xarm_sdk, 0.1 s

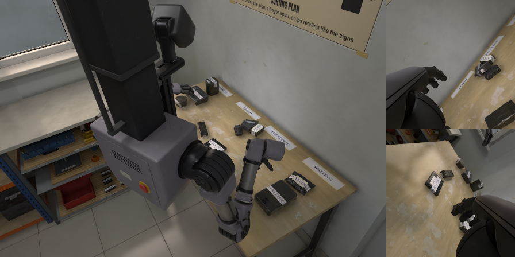R 414 -210 154, 33 -10 -94, 41 91 4, 96, tips 15 -22 118, 27 115 118, 5 116 120, -17 115 116, -41 109 99. L 500 310 225, 31 -3 -95, -74 62 -26, 96, tips 15 33 110, 28 -126 111, 5 -126 112, -18 -126 108, -43 -117 91. Base. Camera -367 -523 1075, 56 50 -66, 60 -80 -9
right.set_servo_cartesian([414.5, -210.0, 154.2, 177.4, 19.8, 155.2])
right.set_gripper_position(850)
right.move_thumb(14.6, -22.2, 118.1)
right.move_index(27.0, 114.7, 118.4)
right.move_middle(5.0, 115.6, 120.0)
right.move_ring(-17.1, 115.5, 116.4)
right.move_little(-41.3, 108.9, 98.5)
left.set_servo_cartesian([499.6, 309.6, 225.4, -164.8, 9.8, -126.9])
left.set_gripper_position(850)
left.move_thumb(15.1, 33.1, 109.9)
left.move_index(28.2, -125.8, 110.8)
left.move_middle(5.0, -126.3, 111.8)
left.move_ring(-18.2, -126.4, 108.0)
left.move_little(-43.2, -117.4, 91.0)
base.move(0.0, 0.0, 0.0)

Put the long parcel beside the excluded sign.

right.set_servo_cartesian([414.0, -211.0, 154.2, 177.5, 19.8, 155.2])
right.move_thumb(14.8, -22.5, 117.4)
right.move_index(26.5, 114.8, 118.4)
right.move_middle(5.0, 115.5, 120.5)
right.move_little(-42.1, 111.4, 96.0)
left.set_servo_cartesian([499.1, 308.6, 224.9, -164.8, 9.7, -126.9])
left.move_thumb(15.2, 32.9, 110.0)
left.move_index(28.0, -125.8, 110.8)
left.move_middle(5.0, -126.3, 111.7)
left.move_ring(-18.6, -126.6, 108.2)
left.move_little(-43.6, -119.4, 88.6)
base.move(13.7, 30.3, 0.0)
